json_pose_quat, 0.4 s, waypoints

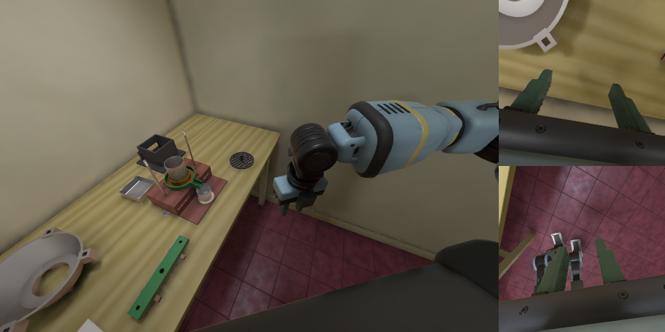R 397 -179 169, 0 0 -100, 7 -100 0, 36. L 351 668 146, 0 0 -100, -82 57 0, 74. Base. Head -12 45. Camera 191 -19 569, 69 -15 -71, -21 -98 0
{"right": {"position": [0.397, -0.179, 0.169], "rotation": [0.000, 0.999, 0.037, 0.001], "gripper": 0.036}, "left": {"position": [0.351, 0.668, 0.146], "rotation": [0.001, 0.464, -0.886, -0.002], "gripper": 0.074}, "base": [0.000, 0.000, 0.000], "head": [-0.209, 0.785]}

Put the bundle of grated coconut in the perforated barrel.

{"right": {"position": [0.395, -0.177, 0.171], "rotation": [0.002, 0.999, 0.037, 0.003]}, "left": {"position": [0.349, 0.670, 0.146], "rotation": [0.000, 0.465, -0.886, 0.000]}, "base": [-0.072, 0.050, 0.029], "head": [-0.206, 0.784]}
